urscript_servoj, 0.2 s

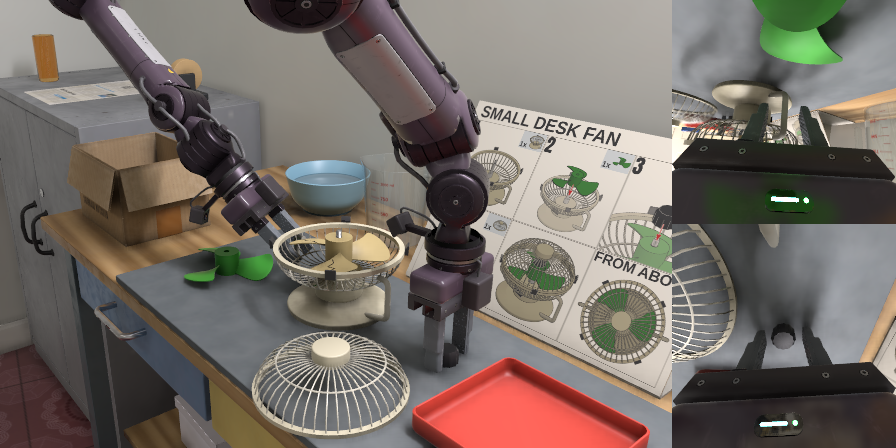R joints 88 17 -137 57 -46 21 -151, 589 -216 26, 0 0 -100, 93 36 0, 47. L joints 74 45 -120 102 -3 -19 82, 513 71 62, 50 -50 -71, 70 71 0, 40. Torso joints 768. Base. Camera 141 -818 483, 41 84 -36, 90 -44 0
servoj([1.5316, 0.2914, -2.3934, 0.9962, -0.8038, 0.3749, -2.6340]) # right
rq_move(147) # right
servoj([1.2911, 0.7934, -2.1003, 1.7764, -0.0441, -0.3298, 1.4233]) # left
rq_move(163) # left
set_torso([0.768])
set_base([0.000, 0.000, 0.0000])

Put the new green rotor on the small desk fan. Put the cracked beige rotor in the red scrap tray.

servoj([1.5635, 0.3071, -2.3874, 1.0367, -0.8200, 0.3695, -2.6284]) # right
servoj([1.3033, 0.8250, -2.1013, 1.8121, -0.0509, -0.3347, 1.4162]) # left
